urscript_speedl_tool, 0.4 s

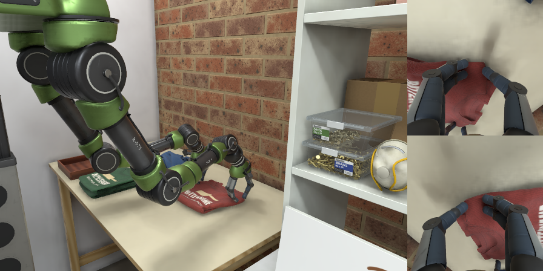R 141 559 1096, 0 100 0, -90 0 -43, 26, tips 0 -22 145, 12 21 147, -12 21 147. L -23 560 1266, 0 100 0, 60 0 80, 25, tips 0 22 146, 12 -20 146, -12 -21 146. Base. Camera 587, 0 27 96, 100 0 0

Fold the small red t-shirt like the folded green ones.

speedl(in_tool([0.000, 0.000, 0.000, 0.00, 0.00, 0.00]), a=5) # right
rq_move(203) # right
set_thumb([0.000, 0.000, 0.000]) # right
set_index([0.000, 0.000, 0.000]) # right
set_middle([0.000, 0.000, 0.000]) # right
speedl(in_tool([0.002, 0.001, 0.002, 0.00, 0.00, 0.00]), a=5) # left
rq_move(203) # left
set_thumb([0.000, 0.000, 0.000]) # left
set_index([0.000, 0.000, 0.000]) # left
set_middle([0.000, 0.000, 0.000]) # left
set_base([0.000, 0.000, 0.000])
